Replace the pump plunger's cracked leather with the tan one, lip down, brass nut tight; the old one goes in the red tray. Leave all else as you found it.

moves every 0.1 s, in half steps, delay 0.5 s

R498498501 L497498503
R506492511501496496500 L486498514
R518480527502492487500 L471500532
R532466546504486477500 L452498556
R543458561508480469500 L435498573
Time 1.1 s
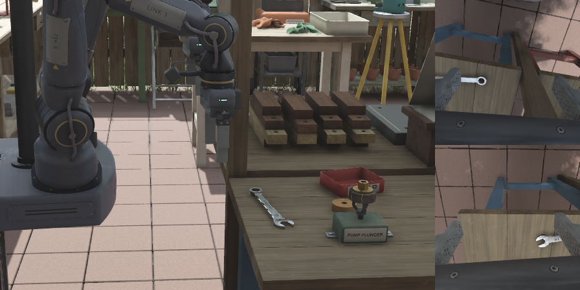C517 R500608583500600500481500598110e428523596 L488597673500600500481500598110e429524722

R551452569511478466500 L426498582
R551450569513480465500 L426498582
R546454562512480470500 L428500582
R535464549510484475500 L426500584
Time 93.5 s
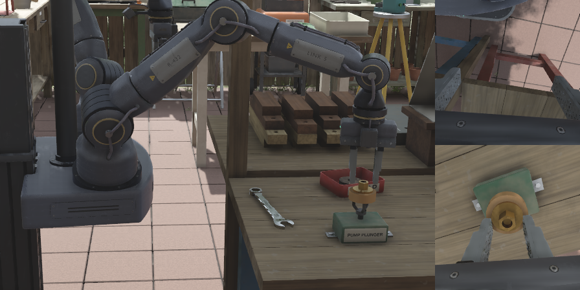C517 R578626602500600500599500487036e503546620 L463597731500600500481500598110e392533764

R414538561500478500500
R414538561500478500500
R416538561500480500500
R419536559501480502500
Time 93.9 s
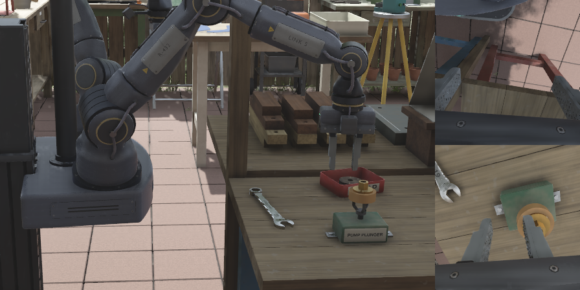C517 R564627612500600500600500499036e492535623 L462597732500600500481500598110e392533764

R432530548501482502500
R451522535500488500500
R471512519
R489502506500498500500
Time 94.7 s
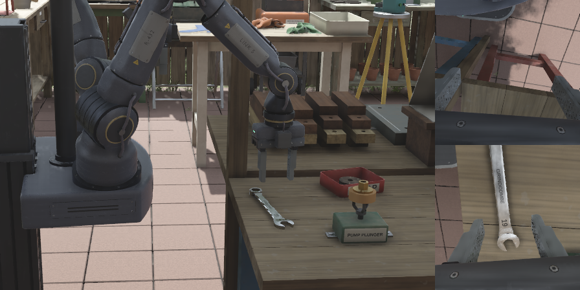C517 R534641635500600499597500525056e479527626 L463597732500600500481500598110e392533764

R495544504
R496556506500500500500
R496560508
R494558506
R493550505
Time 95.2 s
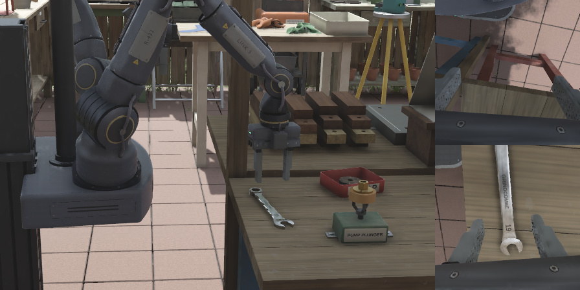C517 R534642635500600500597500526056e480528627 L462597732500600500481500598110e392533764

R497530503
hold
hold
R497498499500500500460
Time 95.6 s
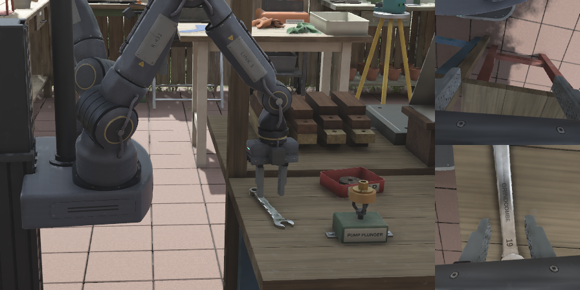C517 R533654637500600500597500526040e488533631 L463597732500600500481500598110e392533764

hold
hold
hold
hold
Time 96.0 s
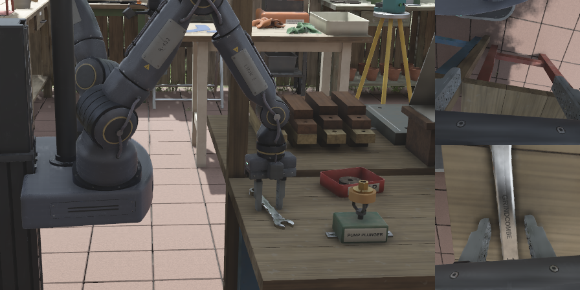C517 R532660637500600500597500526040e491535632 L463597732500600500481500598110e392533764

hold
hold
hold
hold
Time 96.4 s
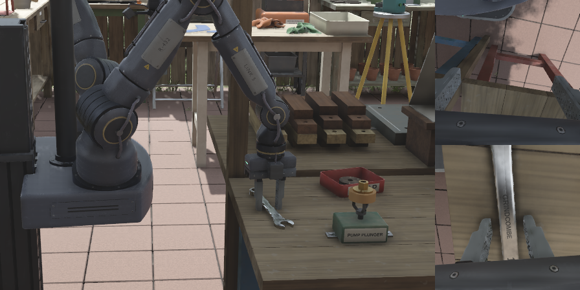C517 R532660637500600500597500526023e491535632 L463597732500600500481500598110e392533764

hold
R497476499
R499452498
R507438495500496500500
R518434491500488500500
R536428481500478500500
R552424473500470500500
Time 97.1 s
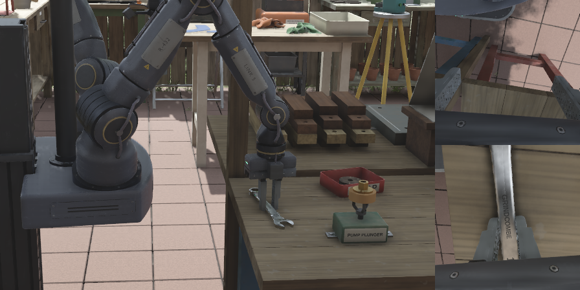C517 R532660637500600500597500526019e490534631 L463597732500600500481500598110e392533764

R559428468500468500500
R562430467500466500500
R560440467500466500500
R555458469499470498500
